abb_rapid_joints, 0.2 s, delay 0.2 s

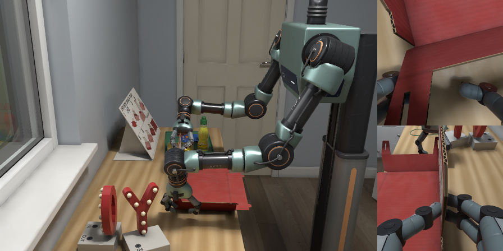R joints 16 10 78 65 -91 1, 515 -114 896, 5 83 -56, 100 -3 4, 0, tips 0 -4 141, 12 10 144, -12 10 145. L joints 20 1 68 18 -94 -19, 501 177 778, -10 -30 -95, -95 32 0, 44, tips 0 31 129, 12 -30 131, -12 -30 131. Torso joints 783. Base. Camera 478 1304 1485, 0 -95 -32, -100 -1 1
T_ROB_R: MoveAbsJ [16.0,9.7,77.8,65.1,-91.1,1.0], vmax, fine, tool0;
T_ROB_R: g_MoveTo 0.0;
T_ROB_R: Set_thumb [0.0,-4.2,140.7];
T_ROB_R: Set_index [11.5,10.1,144.4];
T_ROB_R: Set_middle [-11.5,9.5,144.6];
T_ROB_L: MoveAbsJ [20.4,1.1,67.6,18.3,-94.0,-18.7], vmax, fine, tool0;
T_ROB_L: g_MoveTo 43.6;
T_ROB_L: Set_thumb [0.0,31.0,129.4];
T_ROB_L: Set_index [11.5,-29.9,130.9];
T_ROB_L: Set_middle [-11.5,-29.5,131.0];
Set_torso [782.5];
Set_base [0.0,0.0,0.0];

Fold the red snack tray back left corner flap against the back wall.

T_ROB_R: MoveAbsJ [16.0,9.3,76.5,64.1,-90.9,0.5], vmax, fine, tool0;
T_ROB_R: Set_thumb [0.0,11.4,131.9];
T_ROB_R: Set_index [11.5,-6.6,137.2];
T_ROB_R: Set_middle [-11.5,-4.4,138.1];
T_ROB_L: MoveAbsJ [23.8,2.7,62.4,32.3,-97.1,-19.5], vmax, fine, tool0;
T_ROB_L: g_MoveTo 44.1;
T_ROB_L: Set_thumb [0.0,31.1,129.1];
T_ROB_L: Set_index [11.5,-30.3,130.9];
T_ROB_L: Set_middle [-11.5,-29.8,131.2];
